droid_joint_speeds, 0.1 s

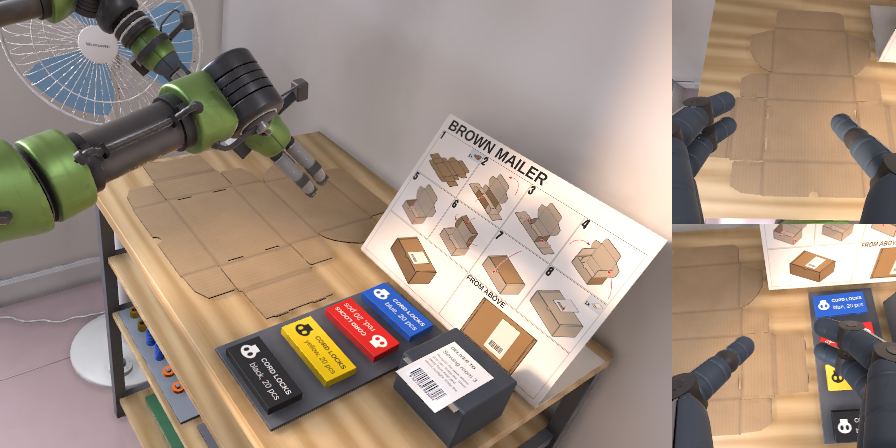R joints -8 2 97 37 -58 77, 628 -103 1014, 67 -6 -74, -6 -100 3, 50, tips 0 -34 145, 12 33 147, -12 33 147. L joints 7 4 95 49 -75 58, 627 190 1012, 67 -6 -74, -11 -99 -2, 80, tips 0 49 146, 12 -48 147, -12 -48 147. Torso joints 793. Base. Camera 138 -663 1433, 60 57 -56, 75 -64 15

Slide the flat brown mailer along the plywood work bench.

[0.04, 0.01, -0.03, 0.04, -0.01, -0.04, 0.60, 0.000, 0.000, 0.000, 0.000, 0.000, 0.000, 0.000, 0.000, 0.000, -0.04, 0.01, -0.01, -0.03, 0.02, 0.03, 0.37, 0.000, 0.000, 0.000, 0.000, 0.000, 0.000, 0.000, 0.000, 0.000, 0.000, -0.057, 0.140, 0.04]
